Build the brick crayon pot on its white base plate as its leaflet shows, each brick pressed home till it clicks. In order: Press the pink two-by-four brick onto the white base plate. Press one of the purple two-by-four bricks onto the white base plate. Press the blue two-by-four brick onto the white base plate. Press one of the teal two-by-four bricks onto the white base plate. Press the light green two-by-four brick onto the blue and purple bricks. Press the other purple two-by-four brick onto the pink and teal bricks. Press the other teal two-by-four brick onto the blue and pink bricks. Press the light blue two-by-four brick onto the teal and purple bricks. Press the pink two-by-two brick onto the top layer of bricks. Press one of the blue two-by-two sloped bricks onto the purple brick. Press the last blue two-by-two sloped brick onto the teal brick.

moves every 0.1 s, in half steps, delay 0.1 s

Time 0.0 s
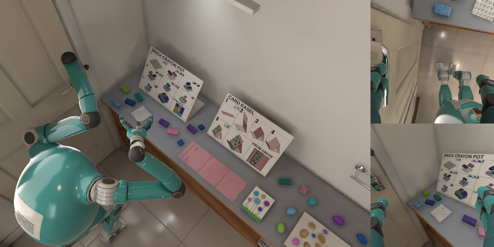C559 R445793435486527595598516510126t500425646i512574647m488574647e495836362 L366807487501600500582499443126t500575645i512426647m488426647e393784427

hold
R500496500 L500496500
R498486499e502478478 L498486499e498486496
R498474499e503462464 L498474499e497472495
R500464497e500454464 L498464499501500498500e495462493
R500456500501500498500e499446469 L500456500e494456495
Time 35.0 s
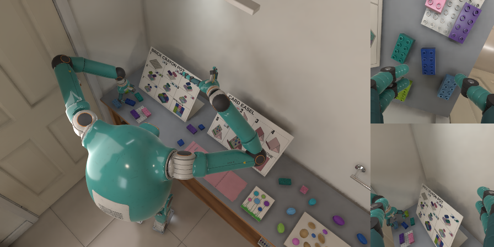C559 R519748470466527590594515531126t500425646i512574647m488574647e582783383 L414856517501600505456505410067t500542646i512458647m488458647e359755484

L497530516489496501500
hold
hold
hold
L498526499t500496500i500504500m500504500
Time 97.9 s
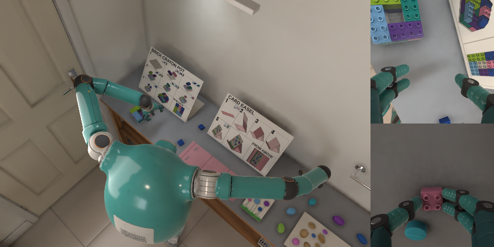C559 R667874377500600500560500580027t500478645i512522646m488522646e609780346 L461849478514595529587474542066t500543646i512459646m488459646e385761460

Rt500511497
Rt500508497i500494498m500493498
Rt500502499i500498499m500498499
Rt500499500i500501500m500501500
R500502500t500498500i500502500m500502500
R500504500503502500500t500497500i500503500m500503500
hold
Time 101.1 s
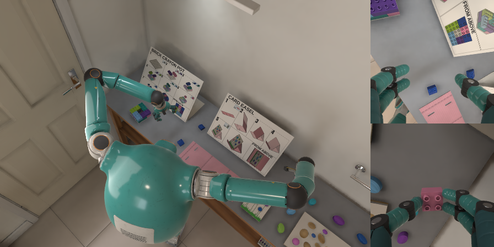C559 R641844384524597509511488599027t500478645i512522646m488522646e598742325 L480833466520595525591473531066t500543646i512459646m488459646e399752463

R384440543494452488500
R387440551493450489500
R394438558490446490500
R399440568491442492500
R406446578491438492500
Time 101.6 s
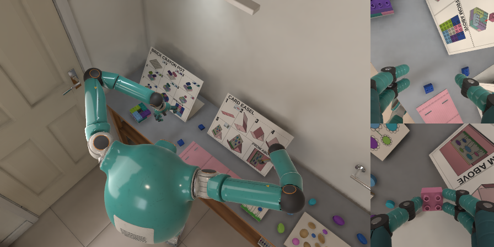C559 R614828397529594516466495594027t500478645i512522646m488522647e595737322 L480833466520595525591472531066t500543646i512459646m488459646e399752463

R410450587491436492500
R412460593491438495500
R412470596491440495500
R411480598493442497500e544590615
R408488598494444495500e523584631
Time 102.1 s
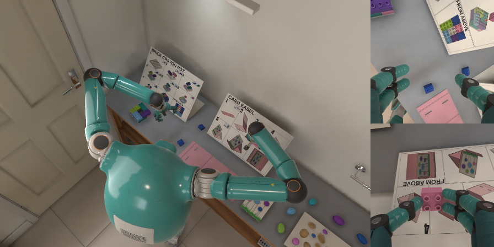C559 R589816422523594524419505559027t500478645i512522646m488522647e607757343 L480833466520595525591472531066t500543646i512459646m488459646e399753463

R408496595494444495500e506572633
R413500589494444495500e490554621
R435506565495448496500
R459502541500458497500
R482504519502476501500
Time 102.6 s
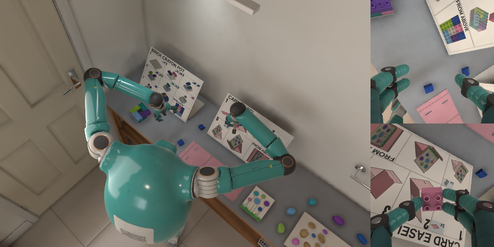C559 R568815445514595528401511511027t500478645i512522646m488522647e606770370 L480833467520595525591472531066t500543646i512459646m488459646e399752463

R495502503502492501500
R501500498
hold
hold
B500503503
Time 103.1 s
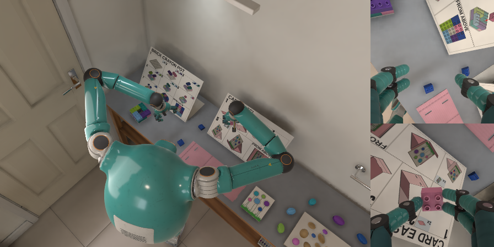C559 R566815447511595530401511504027t500478645i512522646m488522647e606770370 L480833466520595525591472531066t500543646i512459646m488459646e399752463

B500507509
B500511515
B500515521
B500520527
Rm500490497 B500524533
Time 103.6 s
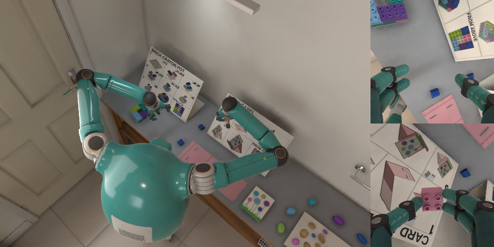C559 R554815455509595531401510498027t500478645i512522646m488522647e598770381 L467833469518595526589472537066t500543646i512459646m488459646e385752460

B500527537
B500529541
B500532544
B500534547
B499535549
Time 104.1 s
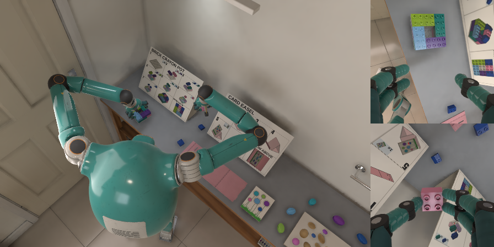C559 R521815472504595532402510482027t500478645i512522646m488522646e577770407 L433833472514595529581472551066t500543646i512459646m488459646e354752450

B499536551
B499537551
B500537551
B500536550
B500534547
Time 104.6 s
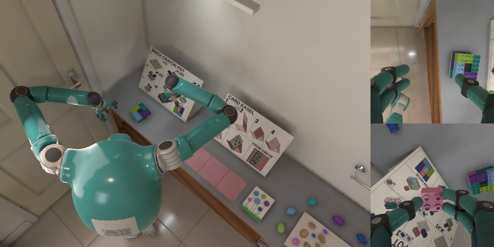C559 R478815485498595532408511463027t500478645i512522646m488522646e545770432 L391833468508595531570472566066t500543646i512459646m488459646e319752430

B499532544
B499530541
B500527538
B500524533
B500520528
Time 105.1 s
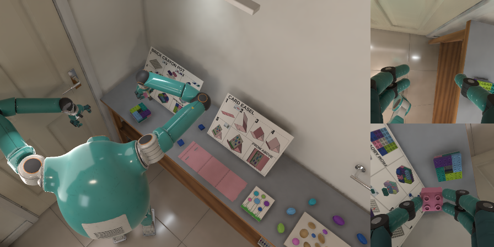C559 R441815489493595531415511448027t500478645i512522646m488522646e518770447 L358833458503595532558472577066t500543646i512459646m488459646e294752411

B500516522
B500511516
B500507510
Ri500493499
hold
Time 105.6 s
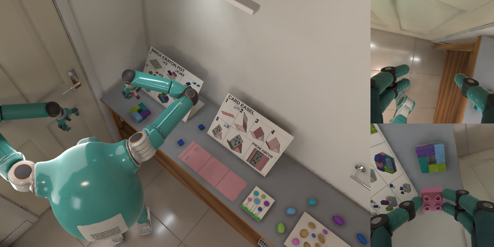C559 R431815489492595531417511445027t500478645i512522646m488522646e508770451 L350833454502595532555472579066t500543646i512459646m488459646e286752403

hold
R508524512490498497500
R515552523481496492500
R522580533475494490500
R527600540475494490500
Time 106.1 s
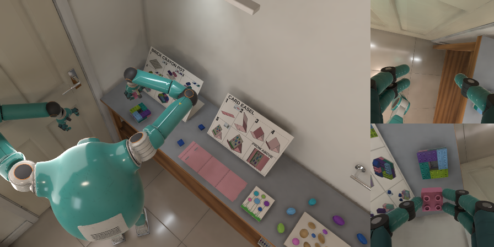C559 R435829494496599515420506441027t500478645i512522647m488522646e506774453 L350833454502595532555472579066t500543646i512459646m488459646e286752403

R529608541478494492500
R526604538479494494500
R515584523485496496500
R505560509491498498500
R502530501
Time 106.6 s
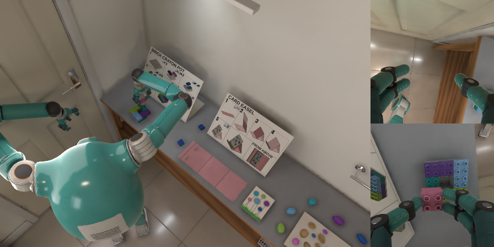C559 R440851500500600500422500437027t500478645i512522647m488522646e500786455 L350833454502595532555472579066t500543646i512459646m488459646e286752403

R500508500
hold
R500500500
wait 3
R497498500
hold
hold
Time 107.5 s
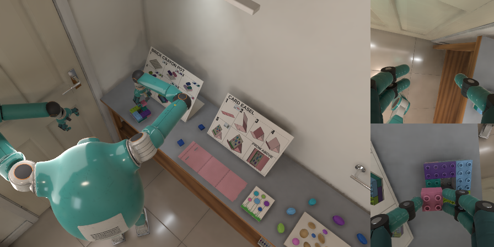C559 R440852500500600500422500437027t500478645i512522647m488522646e500787455 L350833454502595532555472579066t500543646i512459646m488459646e286752403

hold
R503526497496494502500
R502548494493490505500
R503544497
R502526501499498502500
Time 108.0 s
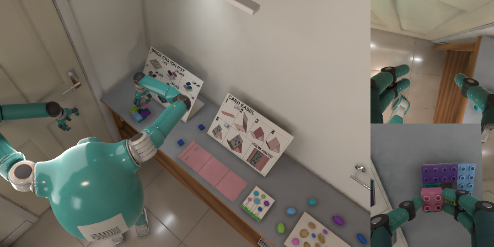C559 R440859500498600497425496434027t500478645i512522647m488522646e500790455 L350833454502595532555472579066t500543646i512459646m488459646e286752403

R500516500
R498512499
R500506500
hold
hold
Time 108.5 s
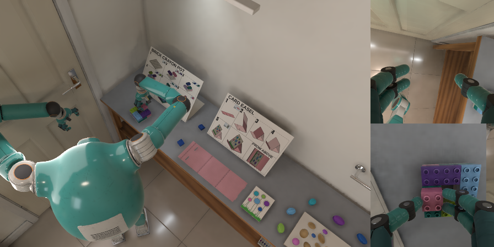C559 R440861500497600497425496434027t500478645i512522647m488521646e499791455 L350833454502595532555472579066t500543646i512459646m488459646e286752403

R501508498t500516494i500488496m500486495
R501512498499500502500t500519492i500485495m500483493
R501514498t500520492m500482494
R501518498497500500500t500520492
R501522498497500500500
R501522498i500484495m500484495
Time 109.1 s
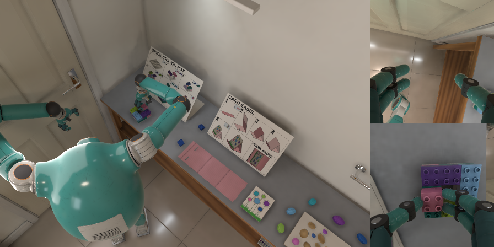C559 R440861500496600496425495434025t500479644i512522646m488521646e499792455 L350833454502595532555472579066t500543646i512459646m488459646e286752403

R503522497497500500500
hold
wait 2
R501516496
R501512496500500497500
R500508497503500497500
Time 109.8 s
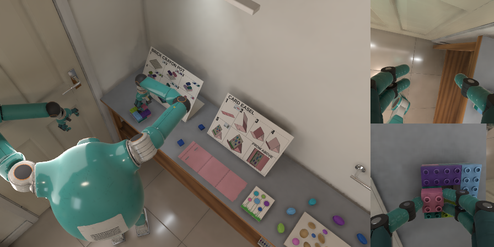C559 R440862500496600496425494434025t500479644i512522646m488521646e499792455 L350833454502595532555472579066t500543646i512459646m488459646e286752403

R500506497
R501506498
hold
hold
hold
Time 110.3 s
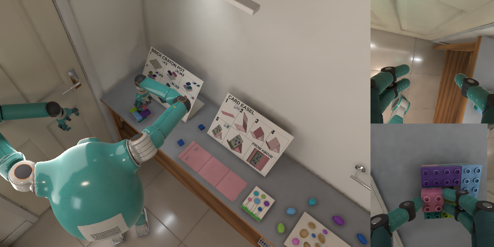C559 R440862500497600497425496434026t500479644i512522646m488521646e500792454 L350833454502595532555472579066t500543646i512459646m488459646e286752403

R501508498
R501512498497500500500
R503516497
R503520497497500500500
R503522497
R503520497497500500500
hold
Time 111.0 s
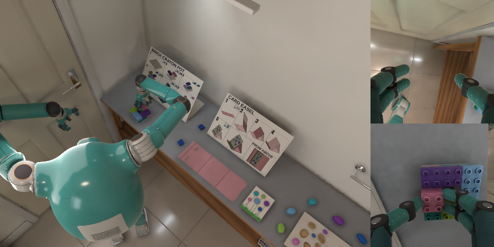C559 R440863500496600496426494433026t500479644i512522646m488521646e499792454 L350833454502595532555472579066t500543646i512459646m488459646e286752403

R501520496
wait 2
R503514497t500510497i500492498m500491498
R501508498t500501500i500499500m500499500
R501506498t500499500i500501500m500501500e502494501
R501504498t500498500i500503500m500503500
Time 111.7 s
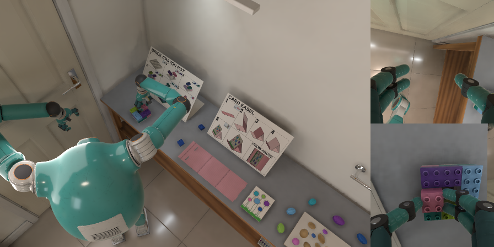C559 R440863499496600496426494433028t500478645i512523646m488522646e499792455 L350833454502595532555472579066t500543646i512459646m488459646e286752403

Rt500497500i500504500m500504500
R500492500502502501500t500492500i500508500m500508500
R503472497506506499500t500488500i500510500m500510500
R511452493513512497500t500490501
R548440479525528497500m500505500
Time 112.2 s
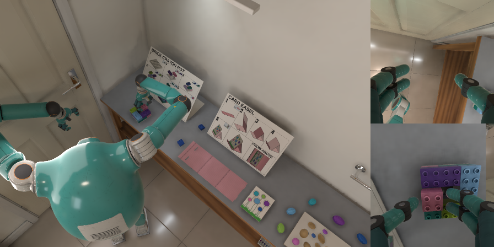C559 R440859499496600499423497436047t500468645i512532646m488531646e503788454 L350833454502595532555472579066t500543646i512459646m488459646e286752403

R587442462537542499500
R609448451536544500500
R614456448526542503500
R614466451516544505500
R616476452512548507500
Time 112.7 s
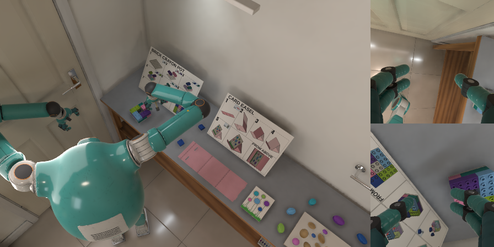C559 R466844488502596528405510470053t500464646i512535646m488534646e527765429 L350833454502595532555472579066t500543646i512459646m488459646e286752403

R622486454507554511500
R625494457502558514500
R627502463493562518500
R629508470487562520500e491444454
R627512482478562524500e500484474
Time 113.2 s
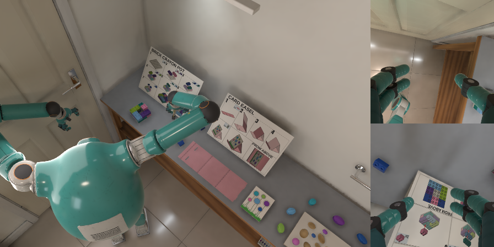C559 R503843475505597524405497530053t500464646i512535646m488534646e527738409 L350833454502595532555472579066t500543646i512459646m488459646e286752403

R624516492469560526500
R599530498462552526500
R572544504460544524500
R556556504457540522500
R536558503463530517500
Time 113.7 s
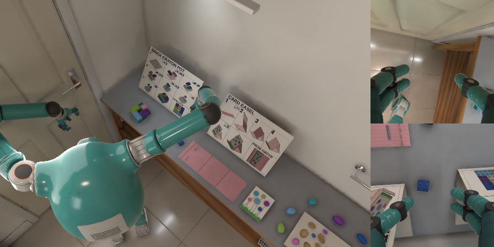C559 R527851474488599494428496570053t500464646i512535646m488534646e530752417 L350833454502595532555472579066t500543646i512459646m488459646e286752403

R517560501474518513500
R506540499486508504500
hold
hold
R500500500500500500500
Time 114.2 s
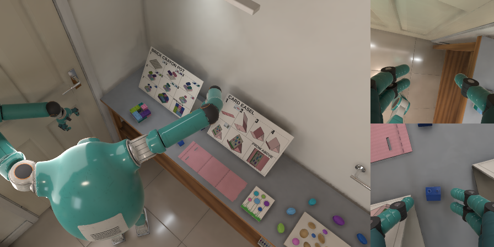C559 R530861473479596479437504578053t500464646i512535646m488534646e530763424 L350833454502595532555472579066t500543646i512459646m488459646e286752403

hold
hold
hold
hold
R500528500t500505500i500495500m500495500
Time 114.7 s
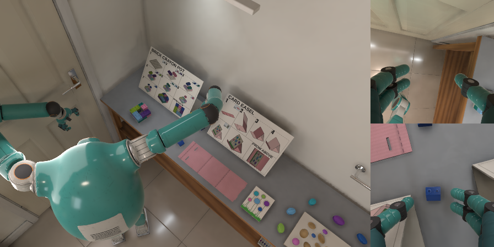C559 R530861473479595479437503578053t500464646i512535646m488534646e530764424 L350833454502595532555472579066t500543646i512459646m488459646e286752403

R498556499
R497564497t500502500i500499500m500499500
R498554499501500498500t500506499i500496500m500496500
R500534500t500501500i500499500m500500501
R500516500t500507498i500495499m500495499
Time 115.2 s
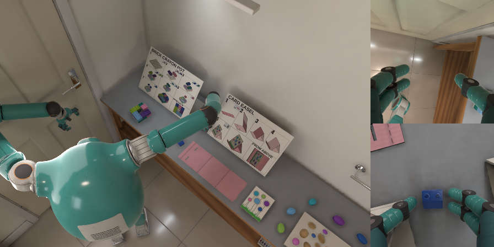C559 R529874473479596479438504578042t500470645i512530646m488530647e529772427 L350833454502595532555472579066t500543646i512459646m488459646e286752403

R500506500t500499500i500499500m500499500
Rm500500499
Ri500501501m500501501
Rm500502501
Rt500503500i500496500m500497500
Rt500504500i500495500m500495500
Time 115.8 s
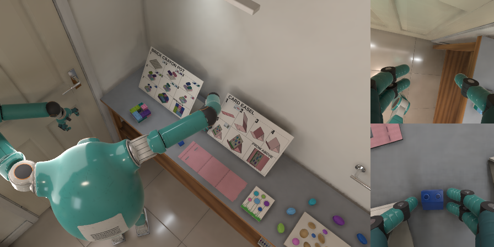C559 R529875473479596479438503578041t500470645i512529647m488528646e529773427 L350833454502595532555472579066t500543646i512459646m488459646e286752403

Rt500504500i500495500
R500502500t500504500i500495500m500496500
Rt500504500i500495500m500496500
Rt500504500m500496500
Rt500500501i500499500m500500501
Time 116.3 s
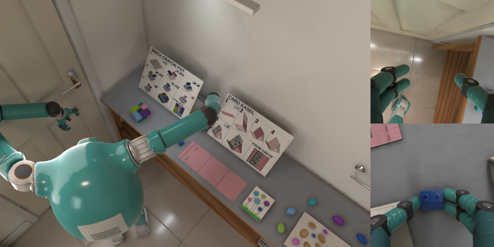C559 R529875473479596479438503578030t500476645i512522647m488523646e529773427 L350833454502595532555472579066t500543646i512459646m488459646e286752403

Rt500504499i500496499m500498500
Rt500509497i500493497m500494498
Rt500512496i500491497m500492498
hold
Rt500507498i500493498m500494499
hold
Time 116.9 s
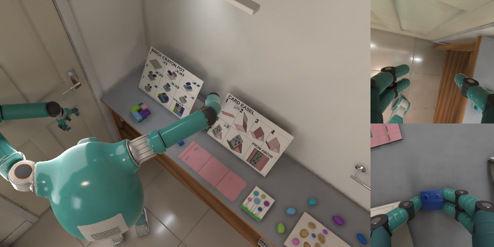C559 R529875473479596479438503578027t500477645i512521646m488522646e529773427 L350833454502595532555472579066t500543646i512459646m488459646e286752403

hold
R498470499505506494500t500508497
R495438496513514487500t500509497i500492498m500493498
R486412492522524482500t500508498m500494498
R474404484529532477500t500507498i500493498
R458400482530538478500
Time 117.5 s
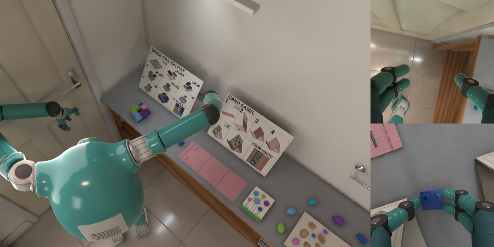C559 R527858472492600497452498588027t500477645i512521646m488522646e530750416 L350833454502595532555472579066t500543646i512459646m488459646e286752403

R439402480531540484500m500495499e478392431
R421410483529540490500e474412440
R405422493528542497500e473436457
R393446502523540503500t500509497i500492498m500494498
R382462516519538508500t500508498i500493499
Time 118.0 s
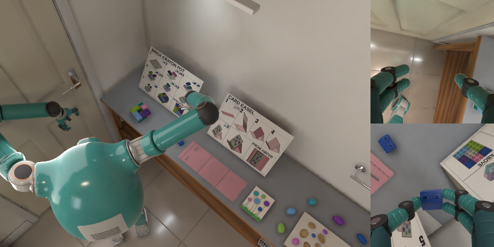C559 R508836470506597523483478596027t500477645i512521646m488522646e523729403 L350833454502595532555472579066t500543646i512459646m488459646e286752403

R379482526516536513500
R378500533512534517500
R380512537507534521500t500509497i500492497
R382522544504534524500t500510497m500493498
R386532547500536526500t500512496i500491497m500492498
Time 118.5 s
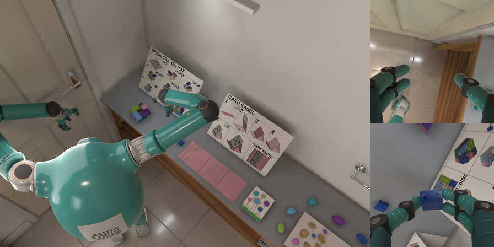C559 R472834480501594533522467592027t500477645i512521647m488522646e529753420 L350833454502595532555472579066t500543646i512459646m488459646e286752403

R390540548497540529500e473638591
R398550547491548534500
R411562547480556541500
R437570537475554541500
R471560520481538531500
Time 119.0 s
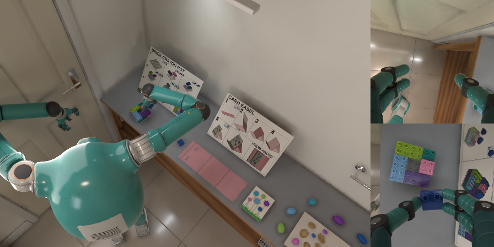C559 R446849493484596523569494572027t500477645i512521647m488522646e519785439 L350833454502595532555472579066t500543646i512459646m488459646e287752403

R493542505489520517500
R500520500t500509497i500492498m500493498
Rt500507498i500494499m500495499
R500500500500500500500i500494498
Ri500493498
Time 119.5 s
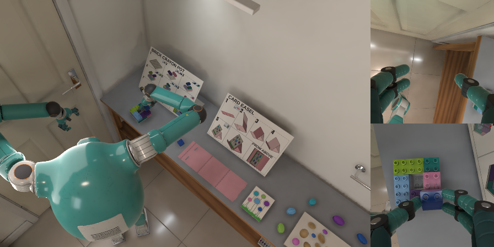C559 R445855493479596520575503566027t500477645i512521647m488522646e519788439 L350833454502595532555472579066t500543646i512459646m488459646e287752403

R501504498498502499500
R500512497497506495500
R500520497496506492500
R500524500
R502522501
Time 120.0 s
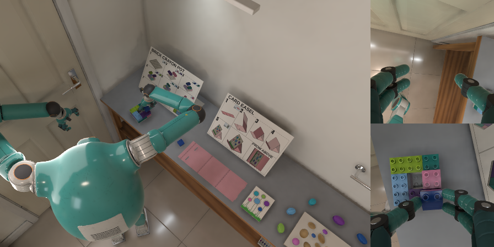C559 R445858493483597519578502563027t500477645i512521647m488522646e517791440 L350833454502595532555472579066t500543646i512459646m488459646e287752403

R499520502
R499516502
R499512502
R500508500
hold
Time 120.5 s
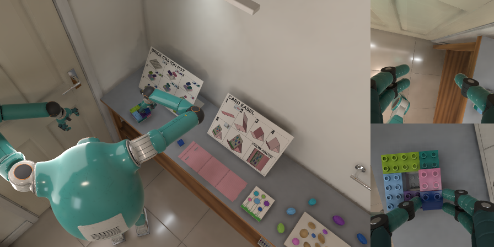C559 R445862493483597519578502563027t500477645i512521647m488522646e516793440 L350833454502595532555472579066t500543646i512459646m488459646e287752403

Rt500509498i500492498m500493498
Rt500510497i500491497m500492497
Rt500511496m500491497
R500504500t500516494i500487495m500488496
R501508498t500520492i500484494m500485495
R501512498501502498500t500520492i500483494m500484495
R500516497501502496500
